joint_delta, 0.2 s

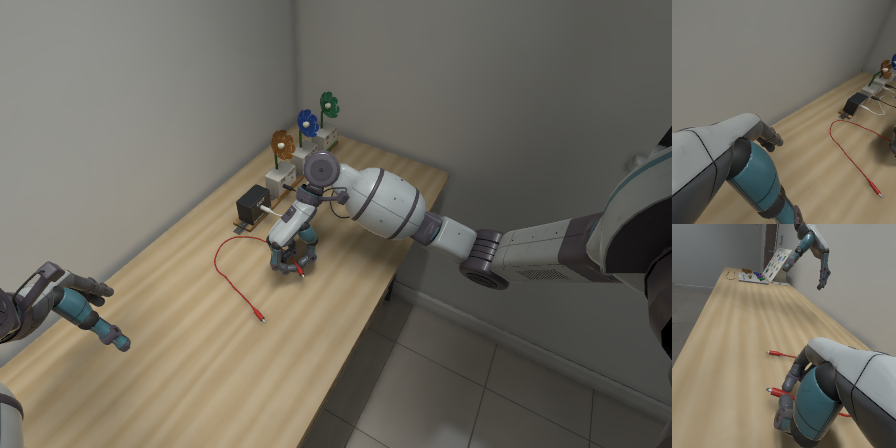R joints 42 26 -9 97 66 -95 -29, 638 -207 41, -29 16 -94, 56 83 -4, 0, tips 25 44 132, 27 69 134, 9 55 79. L joints 89 42 -70 83 89 -62 22, 804 132 180, -33 -33 -88, -90 38 20, 119, tips 22 14 152, 30 -130 154, 6 -130 154. Torso joints 494. Base. Camera 309 264 795, 31 -62 -72, -88 -48 4

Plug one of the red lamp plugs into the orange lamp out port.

R468503554544424534642500t501511495i502488494m500501500 L500500500499500500499500
